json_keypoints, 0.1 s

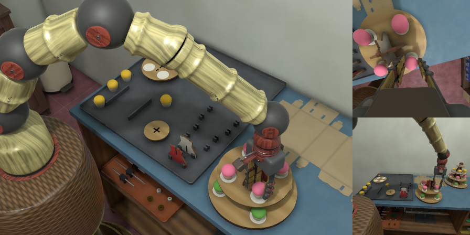R 408 -554 937, 0 0 -100, -23 -97 0, 40. Base. Camera -144 -846 1899, 45 50 -74, 68 -73 -7
{"arm": {"points": [408.1, -553.8, 1056.5, 415.1, -525.0, 936.4, 401.1, -583.1, 936.6]}, "base": [0.0, 0.0, 0.000]}

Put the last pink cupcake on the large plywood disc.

{"arm": {"points": [408.2, -554.3, 1052.4, 415.2, -525.6, 932.4, 401.2, -583.4, 932.5]}, "base": [0.1, 0.0, 0.000]}
